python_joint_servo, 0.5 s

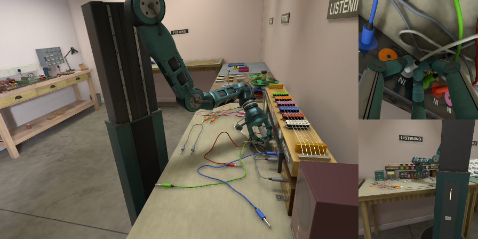R joints -75 17 76 -51 -102 -56, 309 365 43, 35 16 -92, -65 75 -12, 7, tips 0 -19 152, 7 4 149, -7 4 150. Torso joints 811. Base. Camera 675 -410 505, -71 59 -38, 67 74 -10
arm.servo_j([-1.306, 0.294, 1.329, -0.882, -1.773, -0.979])
arm.gripper.move(0.007)
arm.move_thumb(0.000, -0.019, 0.152)
arm.move_index(0.007, 0.004, 0.149)
arm.move_middle(-0.007, 0.004, 0.150)
torso.move(0.811)
base.move(0.000, 0.000, 0.000)

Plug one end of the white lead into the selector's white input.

arm.servo_j([-1.287, 0.317, 1.289, -0.881, -1.743, -0.974])
arm.gripper.move(0.010)
arm.move_thumb(0.000, 0.005, 0.139)
arm.move_index(-0.013, -0.007, 0.133)
arm.move_middle(0.016, -0.009, 0.132)
